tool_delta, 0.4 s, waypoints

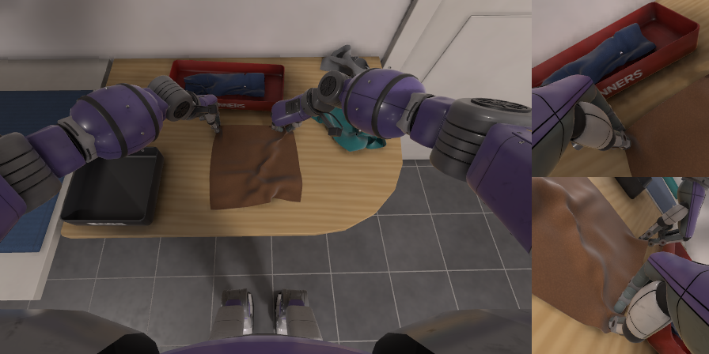R 53 624 430, 1 97 26, -100 1 0, 0, tips 15 36 123, 16 57 124, 6 44 66, -10 42 59. L -139 617 429, 16 97 -16, -10 -14 -98, 0, tips 14 -42 126, 16 -52 126, 6 -45 62, -10 -43 56. Base. Head 0 66. Camera 639, 0 91 41, 100 0 0

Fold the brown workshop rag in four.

R500493499500500500532t500480501i499525501m500500508r500498507 L500500500t503479492i504520491m500500501r500500500 B500500500 E500499
